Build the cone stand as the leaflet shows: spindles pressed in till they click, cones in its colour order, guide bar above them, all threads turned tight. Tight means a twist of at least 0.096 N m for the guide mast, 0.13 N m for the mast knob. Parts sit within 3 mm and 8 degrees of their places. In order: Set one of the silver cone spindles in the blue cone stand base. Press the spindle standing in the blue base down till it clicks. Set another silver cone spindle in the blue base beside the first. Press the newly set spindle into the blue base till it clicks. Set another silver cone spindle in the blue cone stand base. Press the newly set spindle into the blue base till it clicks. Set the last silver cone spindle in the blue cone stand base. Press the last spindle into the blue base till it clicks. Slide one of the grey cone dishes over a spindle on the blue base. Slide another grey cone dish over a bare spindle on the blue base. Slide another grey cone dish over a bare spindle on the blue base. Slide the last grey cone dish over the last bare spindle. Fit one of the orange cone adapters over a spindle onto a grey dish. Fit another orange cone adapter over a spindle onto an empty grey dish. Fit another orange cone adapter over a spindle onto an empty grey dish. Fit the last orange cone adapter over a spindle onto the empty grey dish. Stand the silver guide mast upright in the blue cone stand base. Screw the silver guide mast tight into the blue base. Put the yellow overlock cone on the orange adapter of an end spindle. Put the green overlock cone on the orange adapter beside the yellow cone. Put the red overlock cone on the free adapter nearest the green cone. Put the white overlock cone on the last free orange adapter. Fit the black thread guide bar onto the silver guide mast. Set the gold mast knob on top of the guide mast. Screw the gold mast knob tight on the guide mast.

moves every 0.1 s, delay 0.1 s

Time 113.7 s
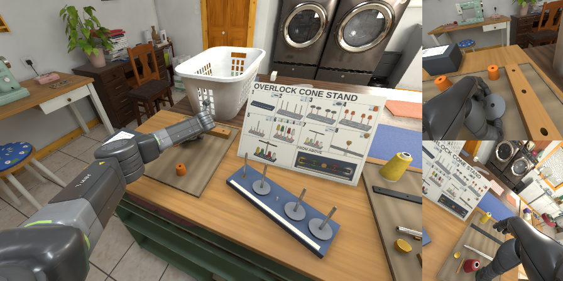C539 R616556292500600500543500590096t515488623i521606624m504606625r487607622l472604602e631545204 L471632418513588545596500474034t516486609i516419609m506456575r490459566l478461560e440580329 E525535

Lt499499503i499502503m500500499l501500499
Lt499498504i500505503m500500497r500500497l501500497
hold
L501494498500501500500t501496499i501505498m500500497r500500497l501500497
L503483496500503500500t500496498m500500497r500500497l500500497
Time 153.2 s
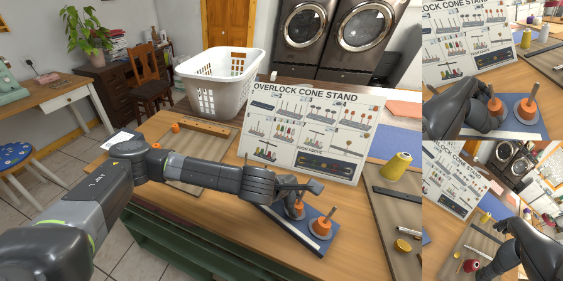C539 R616556292500600500543500590096t515488623i521606624m504606625r487607622l472604602e631545205 L554620321543588480457500410026t515481624i515425625m507456569r490459560l479461555e446581329 E525535

Lm500501505r500500503l500500503
L499498500r500500502
L499490500r500500502l500500502
L499477500m500500501e502485504
L499463500r500500502l501500502e503476506
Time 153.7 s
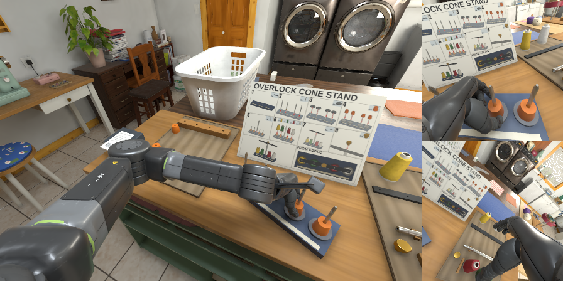C539 R616556292500600500543500590096t515488623i521606624m504606625r487607622l472604602e631545205 L554616321543588480457500410026t515481624i515425625m507457574r490459565l478461558e447578330 E525535

L498452500e504472506
L495448501500499500500l500500501e502471506
L490449504500497500500e498471505
L479459511500494500500
L466474520500491500500
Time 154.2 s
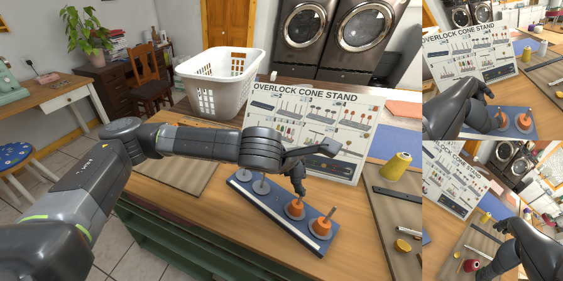C539 R616556292500600500543500590096t515488623i521606624m504606625r487607622l472604602e630545205 L550592323543588482462500408026t515482624i515425625m507457574r490459566l478461560e445564333 E525535

L456487526500489500500
L453495527500487500500
L453499527500486500500e460497491
L453502527500485500500e459497489
L453504527500485500500e461498487
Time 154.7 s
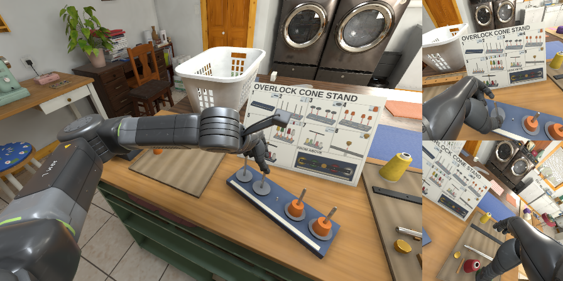C539 R616556292500600500543500590096t515488623i521606624m504606625r487607622l472604602e631545205 L527589338547588493484501401026t515482624i515425625m507457574r490459566l478461560e424563329 E525535

L454506527500485500500
L454506527500484500500
L454506526500483501500
L453507526500482501500
L454508527500482500500e473498484
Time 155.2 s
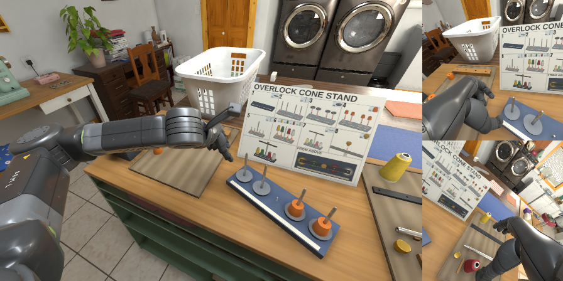C539 R616556292500600500543500590096t515488623i521606624m504606625r487607622l472604602e631545205 L504593353546588507514500401026t515482624i515425625m507457574r490459566l478461560e406564321 E525535

L455509527500482500500e475497484
L455509527500482500500
L454510526500482500500
L455511526500483500500
L456511526500483501500
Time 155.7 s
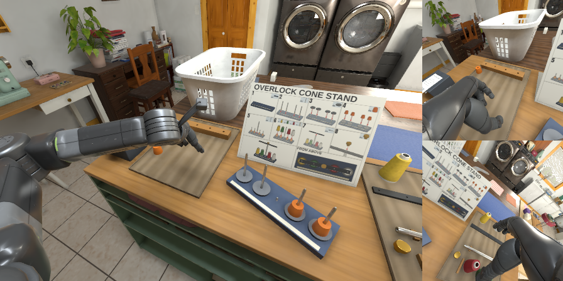C539 R616556292500600500543500590096t515488623i521606624m504606625r487607622l472604602e631545205 L480599368542588521545500410026t515482624i515425625m507457574r490459566l478461560e395563313 E525535

L456511526500483501500
L456512526501484500500
L456512526501485500500
L456513526500485500500e493497493
L456514527500485500500
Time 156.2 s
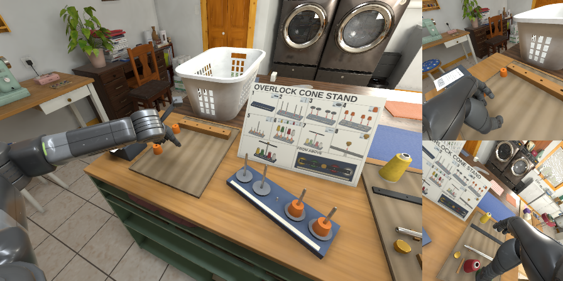C539 R616556292500600500543500590096t515488623i521606624m504606625r487607622l472604602e631545205 L457606382535588532568500427026t515482624i515425625m507457574r490459566l478461560e390563307 E525535

L458514526500487500500
L460516524500489500500
L466515520500491500500
L473515515501492501500
L484511509501495501500
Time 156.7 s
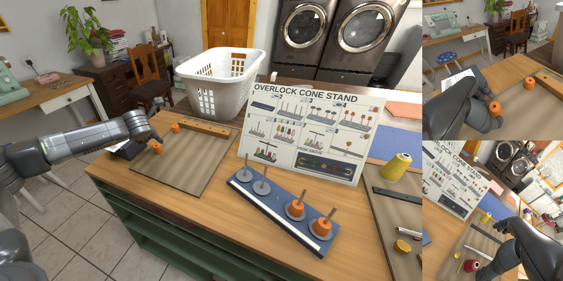C539 R616556292500600500543500590096t515488623i521606624m504606625r487607622l472604602e631545205 L437614394528588538581500441026t515482624i515425625m507457574r490459566l478461560e388564306 E525535

L494505503
L499500500
hold
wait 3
L502499499
hold
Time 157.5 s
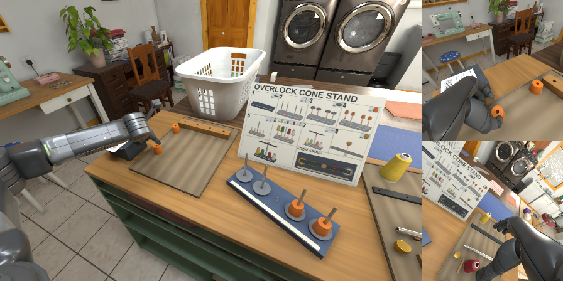C539 R616556292500600500543500590096t515488623i521606624m504606625r487607622l472604602e631545205 L436615395527588539582500442026t515482624i515425625m507457574r490459566l478461560e389564306 E525535

hold
L500498499
hold
L500500499
L500508499
L499516499
L499518499
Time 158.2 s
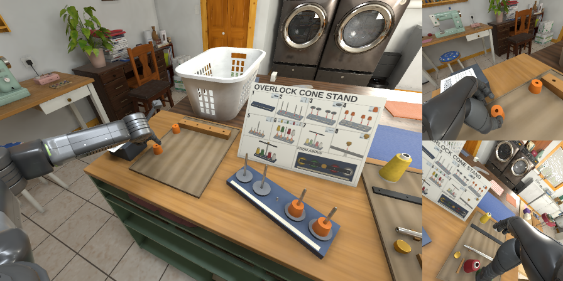C539 R616556292500600500543500590096t515488623i521606624m504606625r487607622l472604602e631545205 L436618395527588539582500442026t515482624i515425625m507457574r490459566l478461560e389565306 E525535

L500517499
L500514499
L500510499
L500505499
hold
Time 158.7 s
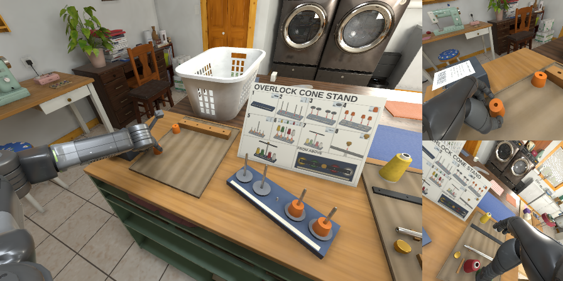C539 R616556292500600500543500590096t515488623i521606624m504606625r487607622l472604602e631545205 L436626395527588539582500442026t515482624i515425625m507457574r490459566l478461560e390567306 E525535

hold
hold
Lt500495500i500505500
hold
Lt500495500i500505500
Lt500496500i500505500
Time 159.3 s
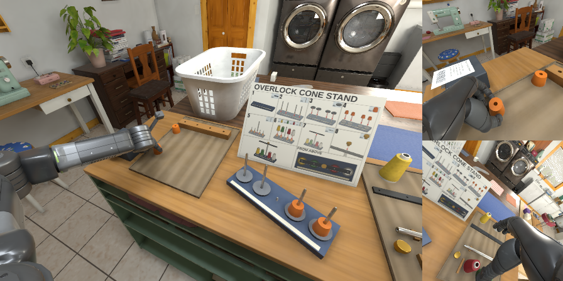C539 R616556292500600500543500590096t515488623i521606624m504606625r487607622l472604602e631545205 L436626395527588539582500442020t515477624i515429625m507457574r490459566l478461560e390567307 E525535

Lt500496500i500505500
Lt500498499i500503499r500500499
Lt500494498i501507498m500500498r500500498l501499498
Lt501489497i502511497m500500497r500500497
L503492498m500500497r500500497l501500497
L507481496500502500500t501489498m500500497r500500497l501500497
L516472491500504500500m500500497r500500497
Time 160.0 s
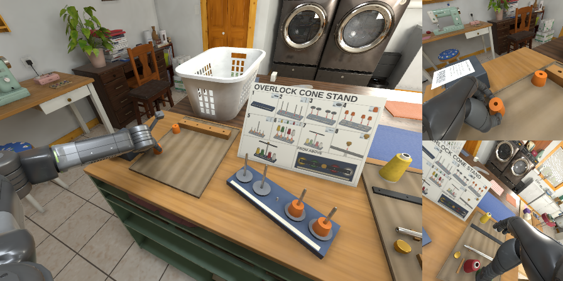C539 R616556292500600500543500590096t515488623i521606624m504606625r487607622l472604602e631545205 L437624394527588538582500442016t515475624i516432625m507457571r490459563l479461557e389567306 E525535

L528470485500506500500m500500497r500500497l500500498e500491502
L537472479500508500500m500500497r500500497l500500498
L541473477500510500500
L543476477499511500500m500500497r500499497l500499498
L544477477499512500500
